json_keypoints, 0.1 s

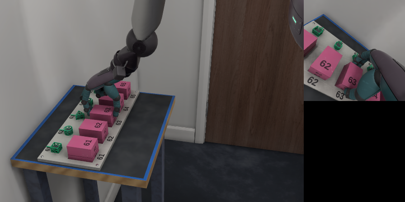R 590 5 32, 0 1 -100, 100 1 0, 56, tips 14 11 124, 24 81 125, 7 82 125, -10 42 56, -22 41 51. Base. Camera 260 761 572, 21 -82 -53, -97 -24 -1
{"arm": {"points": [589.9, 4.7, 152.4, 551.9, 5.1, 32.5, 627.6, 5.8, 32.4], "thumb": [14.4, 10.8, 124.2], "index": [23.8, 81.3, 125.3], "middle": [6.7, 81.6, 124.9], "ring": [-9.8, 42.2, 55.9], "little": [-21.9, 41.4, 50.7]}, "base": [0.0, 0.0, 0.000]}

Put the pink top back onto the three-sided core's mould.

{"arm": {"points": [588.0, 4.4, 151.7, 556.7, 4.9, 31.7, 618.8, 5.5, 31.6], "thumb": [14.4, 9.8, 124.2], "index": [23.8, 80.3, 125.3], "middle": [6.7, 80.6, 124.8], "ring": [-9.9, 42.4, 55.7], "little": [-21.1, 40.6, 51.3]}}
